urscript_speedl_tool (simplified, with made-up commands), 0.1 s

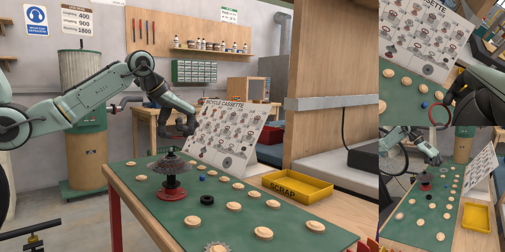R -37 177 759, -3 100 8, 93 0 36, 20, tips 22 29 129, 23 84 130, 8 53 81, -13 50 72. Base. Camera 340, 0 18 98, 100 0 0

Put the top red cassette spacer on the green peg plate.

speedl(in_tool([0.162, 0.112, 0.022, 0.00, 0.00, 0.00]), a=5)
rq_move(217)
set_thumb([0.000, 0.000, 0.000])
set_index([0.000, 0.000, 0.000])
set_middle([0.000, 0.000, 0.000])
set_ring([0.000, 0.000, 0.000])
set_base([0.000, 0.000, 0.00])
